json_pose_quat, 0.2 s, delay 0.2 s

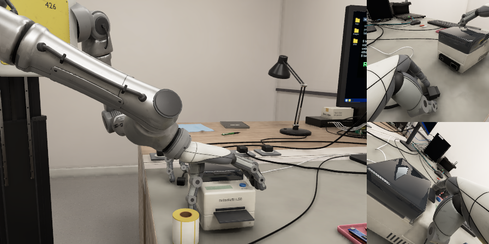R 732 44 811, 25 17 -95, 66 69 29, 104, tips 7 -23 126, 25 126 127, 7 126 127, -11 127 123. L 528 179 769, 23 -47 -85, -90 -44 0, 21, tips 14 -25 134, 16 -76 135, 7 -47 80, -11 -43 71. Camera 979 -478 1063, -56 82 -16, 83 56 1
{"right": {"position": [0.732, 0.044, 0.811], "rotation": [0.084, 0.371, 0.916, 0.127], "gripper": 0.104, "thumb": [0.007, -0.023, 0.126], "index": [0.025, 0.126, 0.127], "middle": [0.007, 0.126, 0.127], "ring": [-0.011, 0.127, 0.123]}, "left": {"position": [0.528, 0.179, 0.769], "rotation": [0.142, 0.817, -0.509, 0.230], "gripper": 0.021, "thumb": [0.014, -0.025, 0.134], "index": [0.016, -0.076, 0.135], "middle": [0.007, -0.047, 0.080], "ring": [-0.011, -0.043, 0.071]}}

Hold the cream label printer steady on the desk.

{"right": {"thumb": [0.008, -0.015, 0.130], "index": [0.025, 0.115, 0.134], "middle": [0.007, 0.118, 0.132], "ring": [-0.011, 0.117, 0.129]}, "left": {"position": [0.527, 0.179, 0.768], "rotation": [0.141, 0.817, -0.510, 0.230], "gripper": 0.014, "thumb": [0.015, -0.029, 0.134], "index": [0.016, -0.072, 0.135], "middle": [0.006, -0.047, 0.081]}}
